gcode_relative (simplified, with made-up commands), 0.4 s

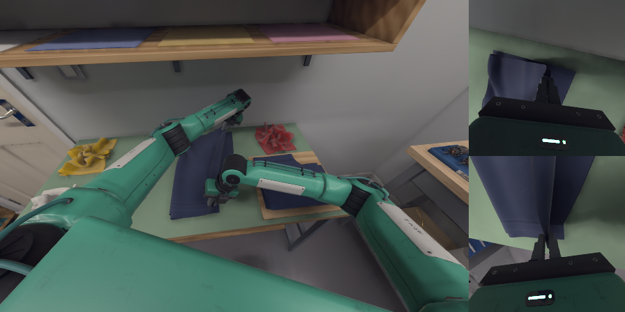R 365 171 872, -17 38 -91, 38 -83 -41, 9. L 790 256 884, 2 44 -90, 42 -82 -39, 3. Base. Head 15 48. Camera 133 22 1430, 64 17 -75, 26 -97 0

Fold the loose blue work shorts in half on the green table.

T1 G91 G1 X4.4 Y-7.3 Z-20.1 A4.3 B2.1 C0.1 S6.1
T2 G91 G1 X8.8 Y-17.8 Z-31.2 A3.5 B1.4 C-0.3 S5.1
